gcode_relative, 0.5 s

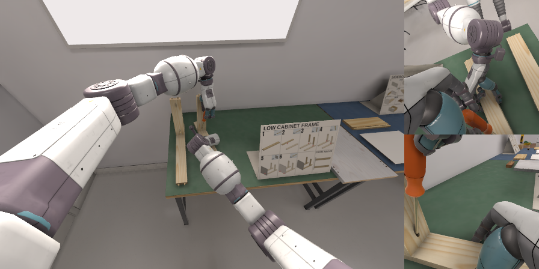R 752 -13 820, 50 21 -84, 38 -93 -1, 34, tips 22 20 153, 22 94 155, 9 55 79. L 807 8 1021, 32 10 -94, 83 45 33, 27, tips 22 -35 153, 34 -84 154, 9 -81 154. Base. Head 2 46. Camera 125 3 1538, 70 3 -72, 4 -100 0

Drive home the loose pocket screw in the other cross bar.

T1 G91 G1 X0.0 Y0.0 Z0.0 A0.0 B0.0 C0.0 S18.9
T2 G91 G1 X-3.3 Y0.6 Z1.1 A1.2 B0.7 C0.5 S16.6
T2 M100 (thumb) 0.2 -4.8 0.0
T2 M100 (index) 0.2 5.8 0.1
T2 M100 (middle) 0.6 6.4 -0.1
